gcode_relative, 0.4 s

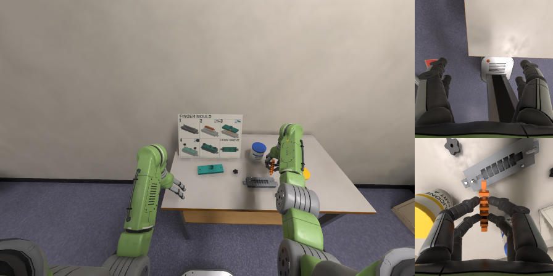R 602 -364 100, 1 1 -100, 40 92 1, 12, tips 19 -13 146, 18 15 146, -18 13 146, -18 -13 146. L 417 191 137, 0 0 -100, 0 -100 0, 126, tips 18 74 147, 18 -74 147, -18 -74 147, -18 74 147. Base. Camera 117 1 747, 74 1 -67, 2 -100 0

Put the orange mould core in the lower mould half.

T1 G91 G1 X-22.7 Y19.3 Z-2.4 A-0.3 B0.3 C38.7 S0.4
